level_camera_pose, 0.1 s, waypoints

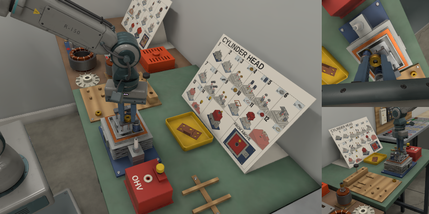R -73 513 534, 0 100 0, -100 0 5, 21. Base. Camera 1454, 3 66 75, 100 -5 0
R482628384500600500400500505021 B500500500

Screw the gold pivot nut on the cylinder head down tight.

R482628384501600500400501506009
